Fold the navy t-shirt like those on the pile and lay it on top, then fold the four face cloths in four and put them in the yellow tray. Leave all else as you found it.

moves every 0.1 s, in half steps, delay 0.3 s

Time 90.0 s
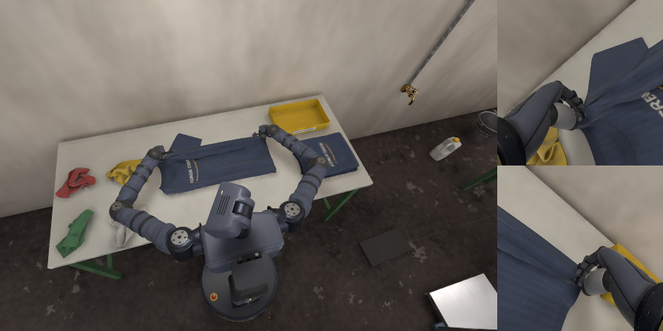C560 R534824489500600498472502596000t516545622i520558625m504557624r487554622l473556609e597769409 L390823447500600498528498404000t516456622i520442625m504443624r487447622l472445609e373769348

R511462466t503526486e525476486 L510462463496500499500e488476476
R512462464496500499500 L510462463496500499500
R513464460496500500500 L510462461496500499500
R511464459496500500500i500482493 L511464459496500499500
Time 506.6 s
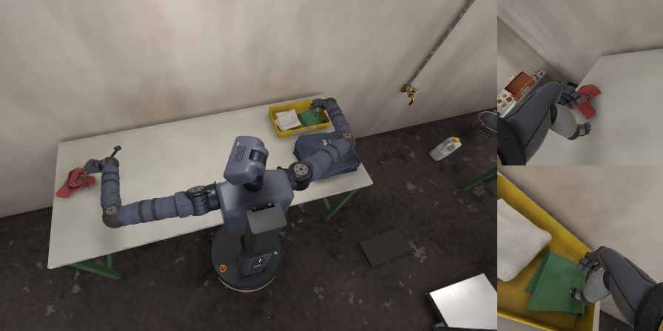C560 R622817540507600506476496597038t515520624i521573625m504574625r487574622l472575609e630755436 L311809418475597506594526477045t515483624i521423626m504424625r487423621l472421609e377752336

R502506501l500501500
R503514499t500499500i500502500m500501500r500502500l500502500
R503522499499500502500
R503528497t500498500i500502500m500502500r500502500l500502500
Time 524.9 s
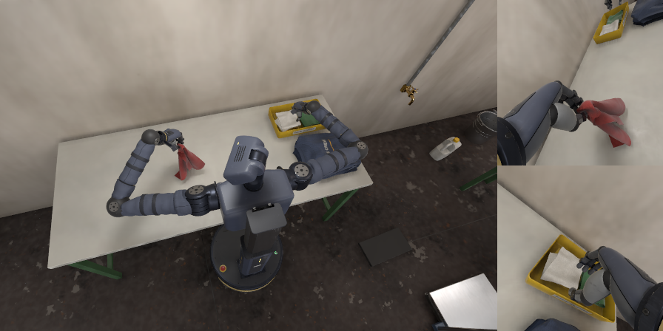C560 R581794509499600505473495596044t516518624i521577626m504577625r487577622l472579609e640750422 L423772436503600503452504412002t518460623i521440626m504444624r488447621l473445609e375757350

R447512460498494499500l500499500e496502511 L523540541
R448512463500494500500m500499500e492500514 L525540542499500502500
R447512465499494502500m501500500r500499500l500499500 L525542542
R447514465499494502500t500504500i500497500m500499500 L524540543499500502500
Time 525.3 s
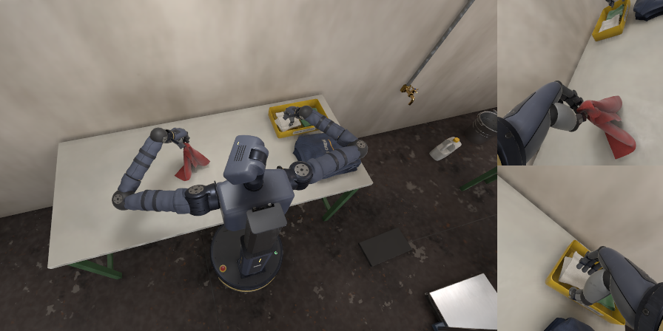C560 R569796500499600504468496595042t515518624i521575625m504576625r487576622l472578609e639750423 L427780444502600502452502412002t518460623i521441626m504444624r488447621l473445609e376763360

R446512467500494500500t500499500i500499500 L525542542497500501500
R446510469500494500500t500504500i500498500m500498500 L525542542497500501500
R443510470500494500500t500499500i500501500m500499500 L525542542497500501500
R442512472498492499500 L525542542497500501500
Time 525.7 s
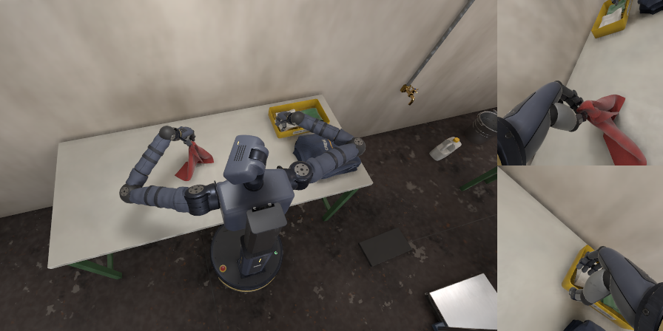C560 R557798492498600504464496593041t515519624i521574625m504575625r487575622l472577609e637750426 L433789454501600501452501412002t517460623i521441626m504444624r488447621l473445609e379770370

R444510472500492500500e472496539 L525544542497500503500
R444510472500494500500e470492540 L525544542
R443508474500494500500 L527544540499500502500
R443510474500494500500 L527542542497500503500
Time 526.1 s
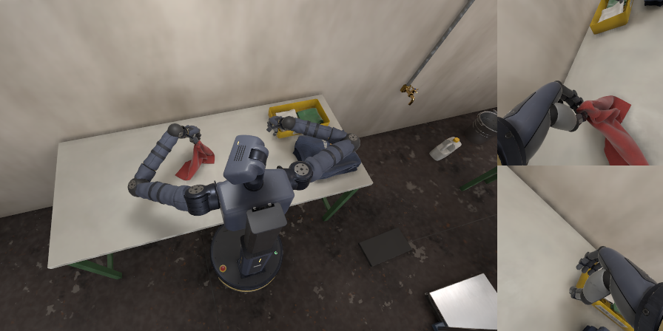C560 R545801486498600504459496591039t515520624i521574625m504574625r487575622l472577609e632751434 L438799463500600498452498412002t517460623i521441626m504444624r488447621l473445609e384776380

R443510474500494500500 L527542542
R443510474499494502500 L526540544497500503500
R445510475499494502500 L526540544497500503500
R445508475500492500500 L525538546497500503500
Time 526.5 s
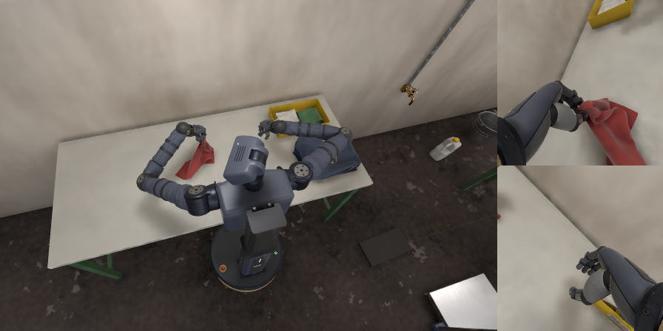C560 R533803480499600504455496589040t515519624i521574625m504574625r487575622l472577609e625751443 L444809472498600495452495412002t517460623i521441626m504444624r488447621l473445609e390781390

R447508476500492500500e452498535 L525538546497500503500
R451508477500494500500e454500532 L524534543495500502500e536502541
R457506479500496500500 L522530538495500502500
R465504485500496500500 L516520530
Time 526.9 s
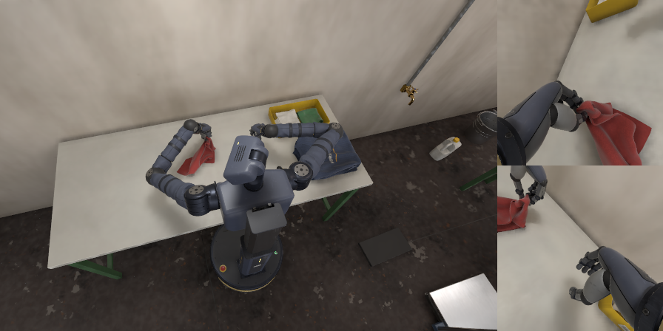C560 R520805474498600504451496587040t515519624i521574625m504574625r487575622l472577609e615753451 L449818482496600492452491413002t517460623i521441626m504444624r488447621l473445609e398785399

R476504489500496500500 L514516520499500502500
R488500493 L507508511
hold
hold
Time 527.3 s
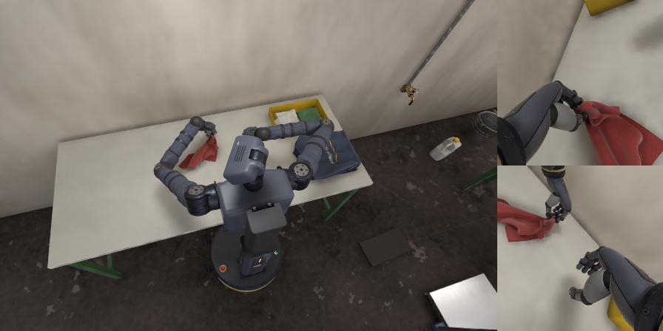C560 R511807470498600503447496585040t515519624i521574625m504574625r487575622l472577609e606754457 L454825490494599488452487413002t517460623i521441626m504445624r488447621l473445609e405786407

hold
hold
hold
hold
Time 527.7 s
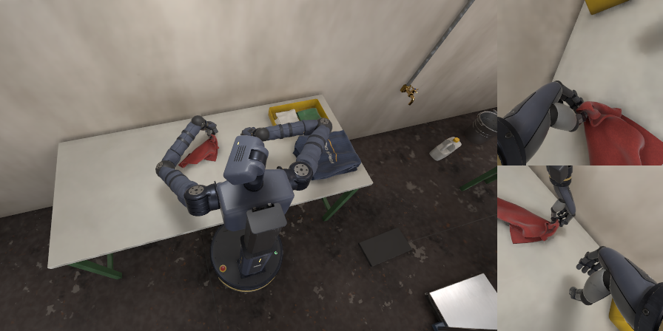C560 R509807469498600503447496584040t515519624i521574625m504574625r487575622l472577609e604754458 L455826492494599488453486413002t517460623i521441626m504444624r488447621l473445609e407786408

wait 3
R494502498
R486504492
R476508489500502500500
R471510487i500501500m500501500
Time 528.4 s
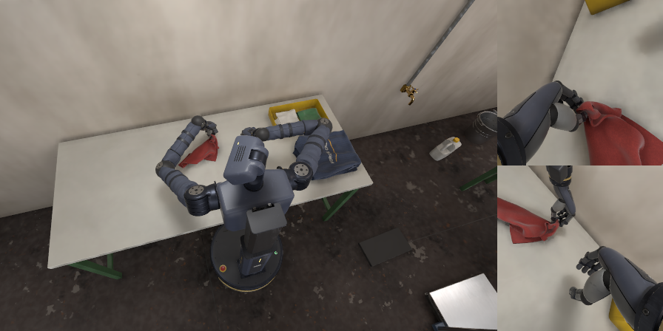C560 R509807469498600503447496584040t515519624i521574625m504574625r487575622l472577609e604754458 L455826492494599488453487413002t517460623i521441626m504444624r488447621l473445609e407786408

R468510483500502500500
R464512482
R462514481500502500500e451506518
R464514482500504500500
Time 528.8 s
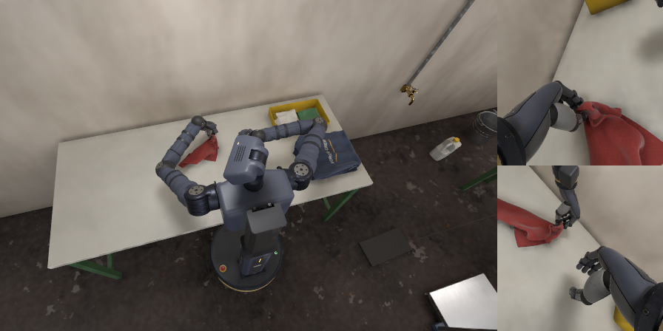C560 R504809467498600503447496585040t515519624i521574625m504574625r487575622l472577609e599756460 L455826492494599488453487413002t517460623i521441626m504444624r488447621l473445609e407786408

R463514484
R463516484500502500500t500499500r500501500
R463516484
R465516485500502500500
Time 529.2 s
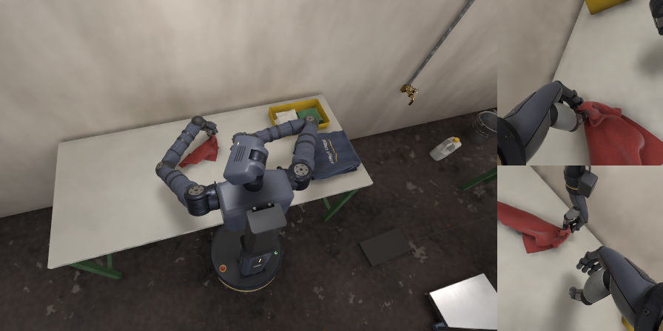C560 R496812463498600503449496586041t515519624i521575625m504575625r487575622l472577609e588758464 L455826492494599488453487413002t517460623i521441626m504444624r488447621l473445609e407786408

R464518487
R464516487502502501500
R463516486502504501500e452510503
R461518485e452512501
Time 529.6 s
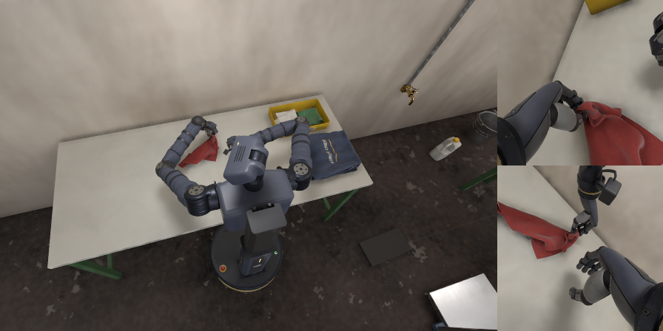C560 R488815460498600503451496587041t515518624i521575625m504575625r487576622l472577609e578761466 L455826492494599488453487413002t517460623i521441626m504444624r488447621l473445609e407786408

R460518487500502500500e453512499
R462520488500502500500
R462520488500504500500
R462522488
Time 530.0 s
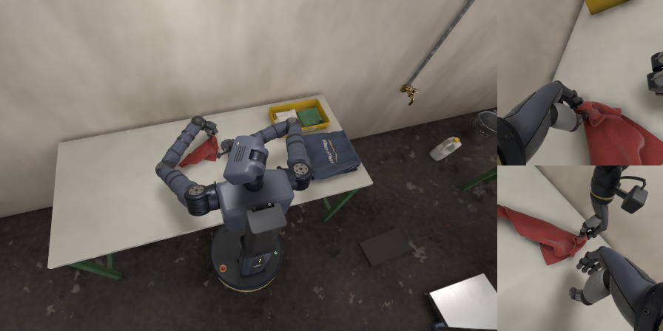C560 R479819457498600504452496588041t515518624i521575625m504575625r487576622l472577609e568764466 L455826492494599488453487413002t517460623i521441626m504444624r488447621l473445609e407786408

R466522489500502500500
R469524491499504502500
R473528492
R476532495
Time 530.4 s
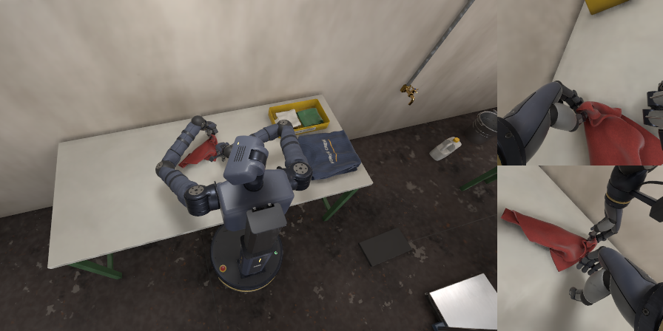C560 R471824454498600504454496589041t515518624i521575625m504575625r487576622l472577609e557768465 L455826492494599488453487413002t517460623i521441626m504444624r488447621l473445609e407786408

R480536501e478514491
R483536506
R484522515
R483510521
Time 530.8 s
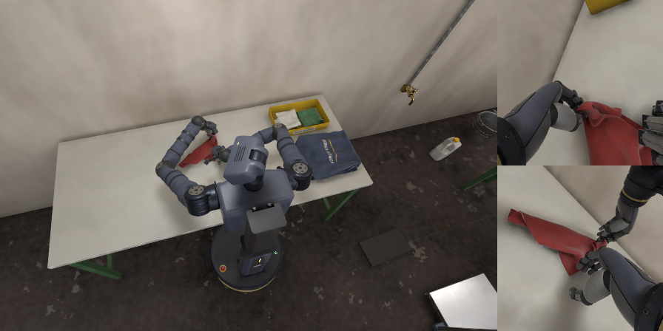C560 R465831453498600503456496590041t515518624i521575625m504575625r487576622l472577609e551773463 L455826492494599488453487413002t517460623i521441626m504444624r488447621l473445609e407786408

R483502528
R486500531
R489498530
R493498525
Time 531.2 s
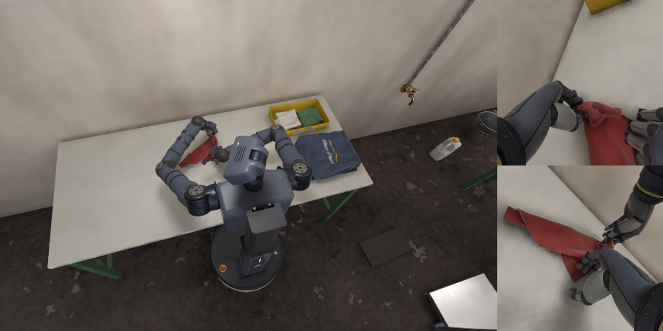C560 R461835456498600503456496589041t515518624i521575625m504575625r487576622l472577609e548775462 L455826492494599488453487413002t517460623i521441626m504444624r488447621l473445609e407786408

R497498514
hold
R500500500
hold
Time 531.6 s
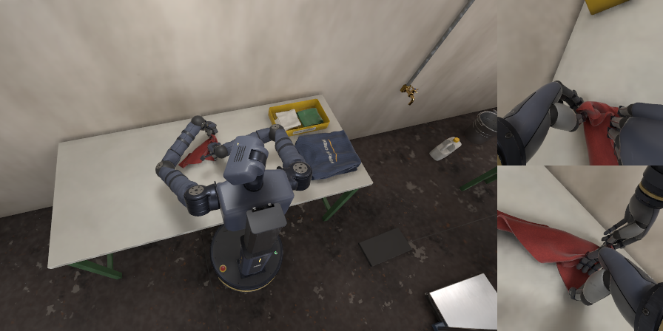C560 R459835462498600503456496589041t515518624i521575625m504575625r487576622l472577609e548774462 L455826492494599488453487413002t517460623i521441626m504444624r488447621l473445609e407786408

hold
R500504500
R500506500
R500508500
R500508500
R500506500
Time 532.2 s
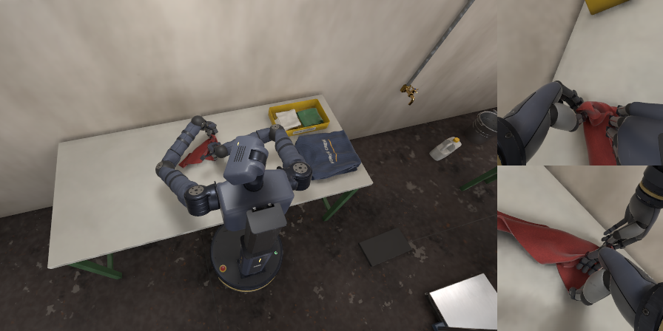C560 R459835463498600503456496589041t515518624i521575625m504575625r487576622l472577609e548774462 L455826492494599488453487413002t517460623i521441626m504444624r488447621l473445609e407786408

R500506500
Rm500501500
hold
R502508501t500500501 L500500500
Rt500503500i500498500m500498500r500497500l500498500
Rt501506500i500497500m500499500r500494500l500494500
Rt501512498i500493499m500496499r500494500
R500506500t502518496i500491498m500495499r500495500l500495500
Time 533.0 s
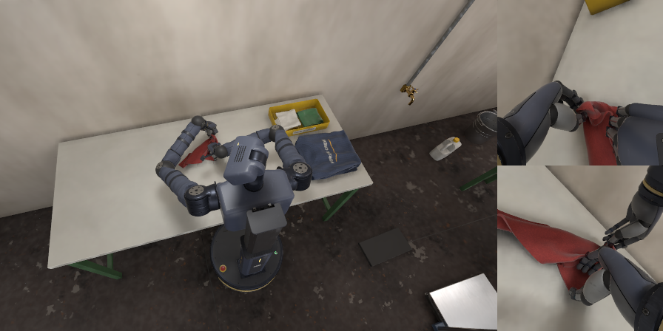C560 R459836462497600503456496589042t515518624i521575625m504575625r487576622l472577609e548775462 L455825491494599488453487413002t517460623i521441626m504444624r488447621l473445609e407786408

Ri500491498m500495499r500497500l500497500
R500506500t501510498i500493499m500495500r500497500l500497500
R502504501t500503500r500497500l500497500
Rt499499501i500498500r500496500l500496500
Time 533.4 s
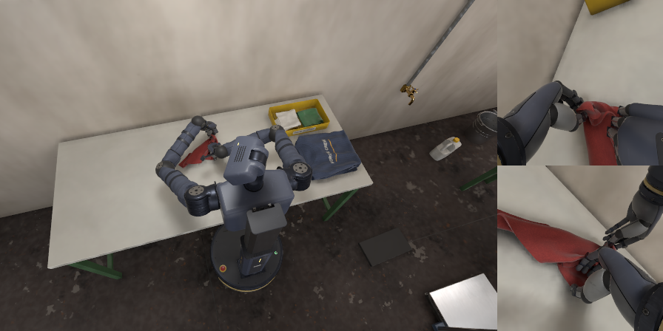C560 R459836462498600503456496589026t516529623i521569625m504572624r487569622l472571609e548775462 L455825491494599488453487413002t517460623i521441626m504444624r488447621l473445609e407786408

R502506501t499496502i500500501m500498501r500496500l500496500
Rt499495502r500496500l500496500
R501506498t499495502i500501501
Rt499495502r500498500l501498500
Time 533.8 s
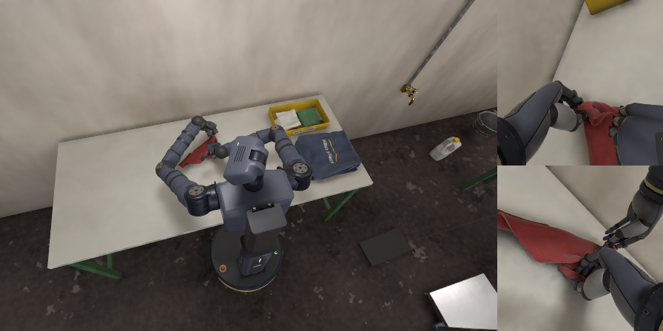C560 R459837463497600504456496589013t517537621i521563624m504567624r487566622l472568609e548775462 L455825491494599488453487413002t517460623i521441626m504444624r488447621l473445609e407786408

Rr500498500
Rt499495502i500502501r500501500l500501500
R503508499i500503501m500501501r500503500l500503500
Rt499493502i500502501m500499501r500504500l500504500
Rt499496502i500499501m500497501r500501500l500501500
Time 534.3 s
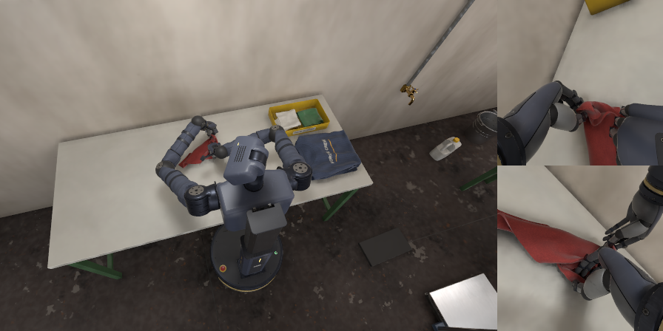C560 R459836463497600504456495589015t516534623i521563625m504565625r487561622l473563609e548775462 L455825491494599488453487413002t517460623i521441626m504444624r488447621l473445609e407786408

Rt500502500i500498500m500499500r500496500l500496500
R503508499t501509497i500494498m500497499r500495500l500495500
R503508499501500498500t501512496i500492497m500497498r500495500l500495500
Rm500497499
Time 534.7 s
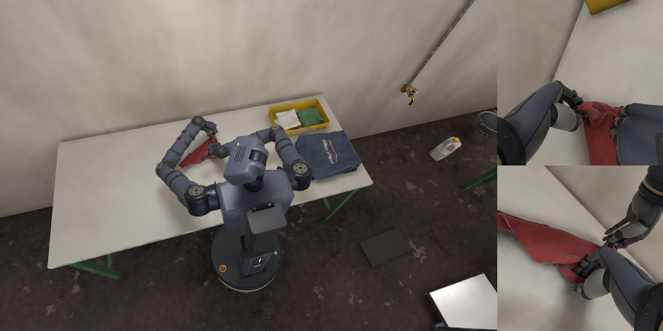C560 R459836463497600504456495589015t515534624i521563626m504564625r487564622l472566609e548775462 L455825491494599488453487413002t517460623i521441626m504444624r488447621l473445609e407786408

Rt501509498i500494499m500498500
R500506500t501508497m500498500
R500508500
Rt501509497i499493498m500497500r500498500l500499500
hold
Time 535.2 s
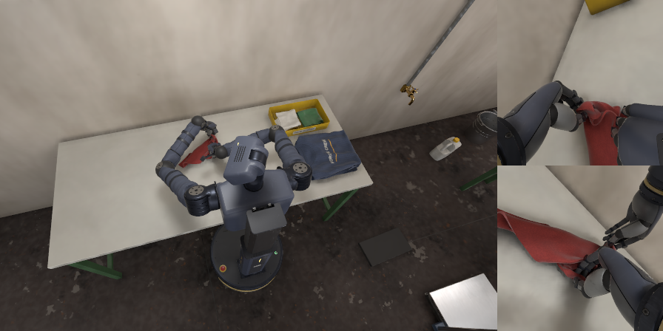C560 R459837463498600504456495589005t516541622i521559624m504561624r487558622l472560609e548775462 L455825491494599488453487413002t517460623i521441626m504444624r488447621l473445609e407786408

hold
R503508499t501510496i500493498l500499500
Rl500498500
Rm500497499
Rt501510496
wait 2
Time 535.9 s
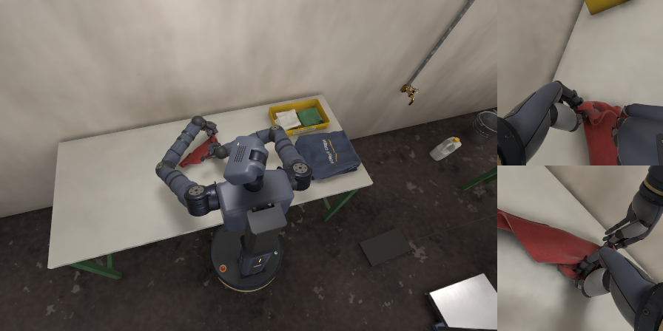C560 R459837463497600505456495589003t516541622i521558625m504560624r487557622l472558609e548775462 L455825491494599488453487413002t517460623i521441626m504444624r488447621l473445609e407786408

R503506499r500499500
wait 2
R503496499
R503494497498502499500
R503490499t501511496
R503486499
R503484499
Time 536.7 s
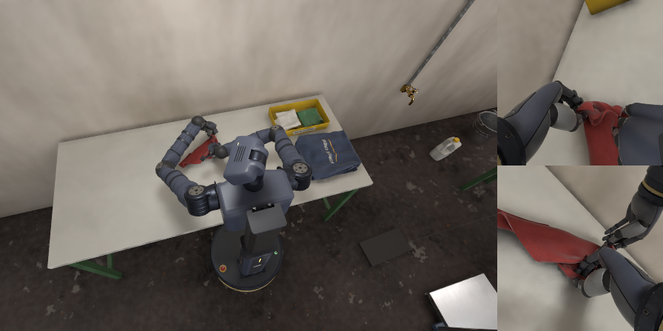C560 R459836462498600504456495590003t516541622i521559625m504560624r487556622l472557609e548775462 L455826491494599488453487413002t517460623i521441626m504444624r488447621l473445609e407786408

R503486497498500499500i500492497
R501490498
hold
hold
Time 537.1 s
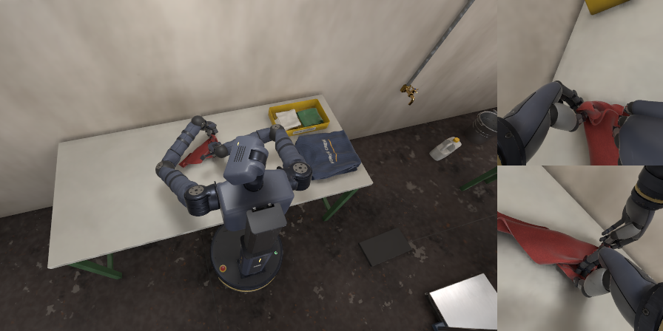C560 R460833462498600504456496590003t516541622i521559625m504560624r487556622l472557609e548774462 L455825492494599488453487413002t517460623i521441626m504444624r488447621l473445609e407786408

hold
R509492499500498500500 L500496500
R517484500500494500500 L498490499
R527476502502492501500 L499484497503500499500
R533468504503490499500 L499480497505498498500
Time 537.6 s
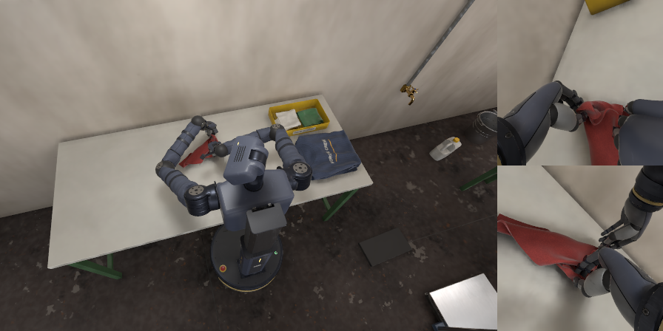C560 R460832462498600503456497590003t516541622i521559625m504560624r487556622l472557609e548774462 L455825492494599488453487413002t517460623i521441626m504444624r488447621l473445609e407786408

R536460505501488498500e548470514 L496474499505496498500
R540458507500486500500e551462513 L494470498505496498500
R541456509500488500500 L497466497505498498500
R539454510500488500500 L499464497505498498500
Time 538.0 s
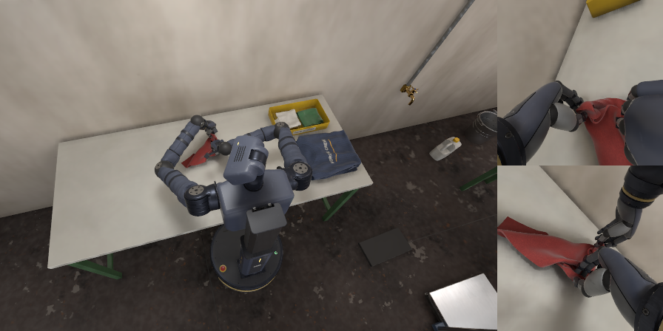C560 R465827462498600504451495587003t516541622i521559625m504560624r487556622l472557609e555771464 L454822491495599490453489412002t517460623i521441626m504444624r488447621l473445609e405785408

R536452513500490500500 L497462497505496498500
R536454518498490499500 L498462495503496499500
R535454522498490499500 L498460493503496499500
R534452524500492500500 L500458494503496499500
